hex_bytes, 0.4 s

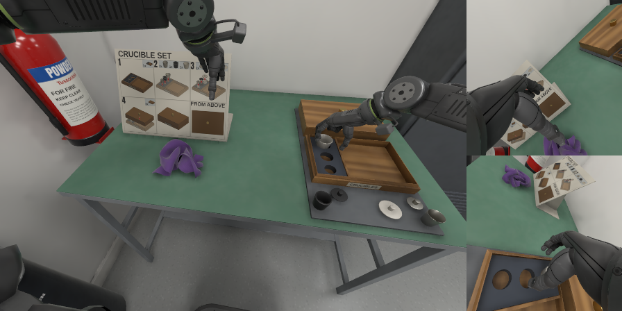R 289 370 417, 1 100 1, -77 0 64, 57, tips 13 5 105, 20 74 106, 5 74 106, -8 33 55, -18 33 50. L -40 205 433, 0 100 0, -15 0 -99, 81, tips 13 10 103, 18 -89 104, 3 -90 105, -11 -90 102, -24 -88 86. Base. Camera 475, 0 72 70, 100 0 0

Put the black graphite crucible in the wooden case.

C2E66F82080080D85C4A7800800800800800800800800800800800800800800800800800800800800800000800800800800800800800800800800800800800800800800800800
